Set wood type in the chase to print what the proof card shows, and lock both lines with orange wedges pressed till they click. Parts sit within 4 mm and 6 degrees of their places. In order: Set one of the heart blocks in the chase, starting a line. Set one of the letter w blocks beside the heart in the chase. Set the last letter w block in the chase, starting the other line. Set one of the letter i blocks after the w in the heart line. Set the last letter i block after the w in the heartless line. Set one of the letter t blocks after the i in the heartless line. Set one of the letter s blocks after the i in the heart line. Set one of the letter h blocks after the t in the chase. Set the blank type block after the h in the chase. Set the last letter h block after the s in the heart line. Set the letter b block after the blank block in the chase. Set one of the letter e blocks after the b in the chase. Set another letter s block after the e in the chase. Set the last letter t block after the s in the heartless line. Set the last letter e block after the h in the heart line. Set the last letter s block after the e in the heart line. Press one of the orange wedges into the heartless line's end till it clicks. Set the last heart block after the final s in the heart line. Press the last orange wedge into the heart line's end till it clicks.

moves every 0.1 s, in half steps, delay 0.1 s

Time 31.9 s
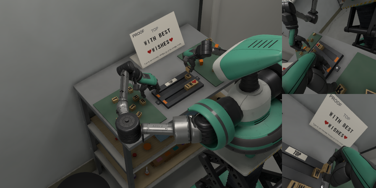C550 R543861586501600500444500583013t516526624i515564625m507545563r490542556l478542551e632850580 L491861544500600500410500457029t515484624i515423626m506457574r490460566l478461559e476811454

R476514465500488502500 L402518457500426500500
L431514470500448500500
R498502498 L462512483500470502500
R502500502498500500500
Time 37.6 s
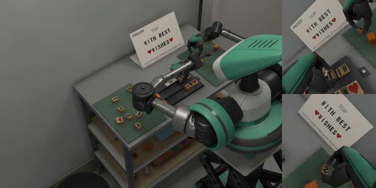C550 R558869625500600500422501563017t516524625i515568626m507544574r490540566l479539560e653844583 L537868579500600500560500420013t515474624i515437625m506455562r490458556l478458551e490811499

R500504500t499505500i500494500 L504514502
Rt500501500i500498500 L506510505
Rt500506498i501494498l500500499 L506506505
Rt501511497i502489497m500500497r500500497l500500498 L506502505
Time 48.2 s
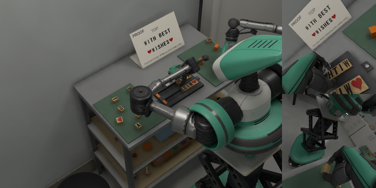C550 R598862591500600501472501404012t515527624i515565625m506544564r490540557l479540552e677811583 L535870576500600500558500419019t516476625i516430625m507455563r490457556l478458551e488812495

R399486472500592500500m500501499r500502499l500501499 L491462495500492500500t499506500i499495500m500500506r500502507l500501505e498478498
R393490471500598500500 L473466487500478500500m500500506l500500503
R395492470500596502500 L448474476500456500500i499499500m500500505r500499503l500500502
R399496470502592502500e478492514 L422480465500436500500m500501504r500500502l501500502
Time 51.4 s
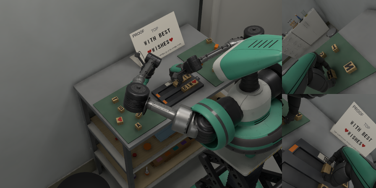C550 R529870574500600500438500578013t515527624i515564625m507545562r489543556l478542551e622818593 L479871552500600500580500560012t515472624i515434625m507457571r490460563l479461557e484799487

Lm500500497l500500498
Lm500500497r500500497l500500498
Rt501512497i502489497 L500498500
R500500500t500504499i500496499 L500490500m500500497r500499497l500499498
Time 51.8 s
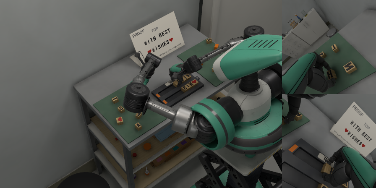C550 R529870574500600500438500578013t515527624i515564625m507545562r489543556l478542551e622818593 L479871552500600500580500560012t515472624i515434625m507457567r490460560l479461554e484799487

Rt500499500i500501500 L500480500
Rt500499500i500501500 L500464500m500500497l500499498
Rt500499500i500502500 L500456500m500499498r500499499
R500498500t500498500i500502500 L500464500
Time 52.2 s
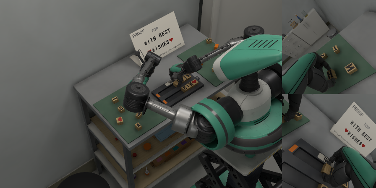C550 R529870574500600500438500578016t515524625i515566625m507545562r489543556l478542551e622818593 L479866552500600500580500560012t515472624i515434625m507457564r490459557l478459552e483796486

R500492500t500495500i500506500m500500502r500499501l500499501 L502482500e502484498
R500478500t500491500i500510500m500499506r500499502l500500503 L500494500t502486496m500499499r500499499l500499499e502490500
R502464502t500493500m500498507r500498506l500499504 L500494500
R512464518500492500500t500497500m500499507r500499504l501498506 L500494498
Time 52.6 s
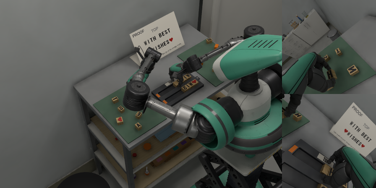C550 R529867574500600500438500578026t514518625i515574625m507544567r490542557l478542553e622816593 L479862552500600500580500560012t515472624i515434625m507455563r490458556l478459551e484794486

R526474539500482500500m500500506 L504494500500504500500r499499499e504486502
R548482576500466500500r501498503l500500502 L520490502500516500500e506474501
R567484602498454500500r501498503l500500502 L543486507500534500500e506470499
R579486620498448500500r500499503 L577486511500558500500e503474492
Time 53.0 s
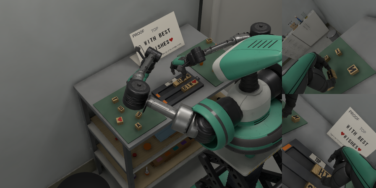C550 R536862584501600500426501567029t514516625i515577625m506543574r490539563l478540558e639813595 L481861553500600500584500554012t516472624i515434625m507455562r490457556l478458550e484790486

R581490622500446502500r500501503l501499502 L605490514500580500500e503478494
R577492622500446502500r500501501l501499501 L617492518500592500500e505476494
R577496622500446502500r500501501 L619496518500596500500e506482501
R577498622500446500500 L619502518500596498500e500496500
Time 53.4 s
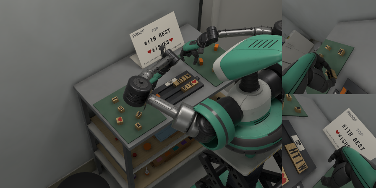C550 R551860608501600499407501536029t514516625i515577625m506543574r490540565l479539560e660811591 L502859556499600500600501502012t516472624i515434625m507455562r490457556l478458550e486786485

R579502622500444500500 L619506516500596498500
R577504620500444500500 L617512516500592498500
R573508619502444500500 L609512517500588498500
R570510611502448500500 L583514514500566498500
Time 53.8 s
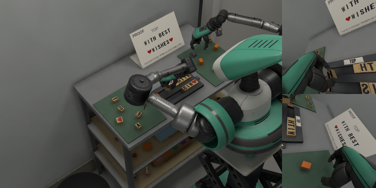C550 R567861632501600499400501499029t514516625i515577625m506543574r490540566l479539560e660813591 L525860559499600499580500440012t516472624i515434625m507455562r490457556l478458550e486787487

R565512602500452500500 L555514508502544498500
R553514583500462500500 L530510503502524498500e503498506
R536516558502472500500e428498512
R520510533502484498500
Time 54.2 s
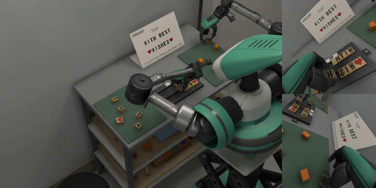C550 R579864651500600499405499469029t514516625i515577625m506543574r490540566l479539560e645816594 L536863560500600500560500420012t516472624i515434625m507455562r490457556l478458550e487787489

R509498513
hold
hold
hold
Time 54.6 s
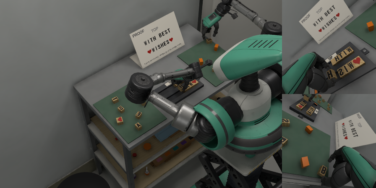C550 R580864654500600500406500465029t514516625i515577625m506543574r490540566l479539560e642814594 L536863560500600500560500420012t516472624i515434625m507455562r490457556l478458550e487786488

hold
R502508500t500502500i500499500 L498512500
R504518498t500506500i500495500 L498524500
R502526498 L498528500
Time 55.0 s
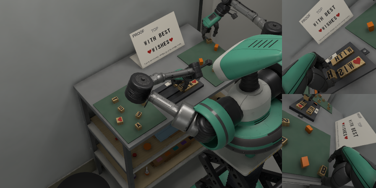C550 R581865654501600500406501465027t514517625i515576625m506543574r490540566l479539560e643815594 L535864560500600500560500420012t516472624i515434625m507455562r490457556l478458550e487788489

R500526500t500505500i500495500 L500522500
R500518500t500505500i500495500 L502518500
R500510500t500505500i500495500 L502516500
Rt500505500i500494500 L504512502
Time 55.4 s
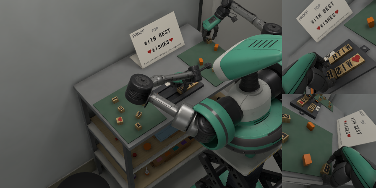C550 R581870654501600500406501465016t515525625i515569626m507543574r490540566l479539560e642817594 L535869560500600500560500420013t516472624i515435625m507455562r490457556l478458550e487790490

Rt500505500i500494500 L506510505
Rt500501500i500499500 L507504505
Rt501506498i501494498l500500499 L506500505
Rt501512497i501489497m500500497r500500497l500500497
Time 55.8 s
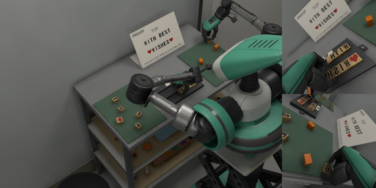C550 R581870654501600500406501465014t515526625i515567626m507543574r490540566l479539560e642817594 L537871561500600500560500420013t516472624i515435625m507455562r490457556l478458550e488791492

Rt502515496i502486496l501500497
Ri502486496m500500497r500500497
Rt501515496i502485496m500500497r500500497l501501497
Rm500500497
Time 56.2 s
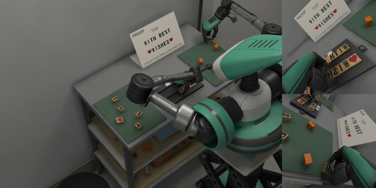C550 R581870654501600500406501465012t515528624i515566625m507544570r490540563l479539557e642817594 L537870561500600500560500420013t516472624i515435625m507455562r490457556l478458550e488791492

R500494500m500500497r500500497l500500498 L500500500t500493498i501507498
R500486500m500500497r500500497l500500498 Lt501500500i500501500
R500472500 Lt500501500i500499500
R500458500m500500497r500501498l500501498 Lt500501500i500498500
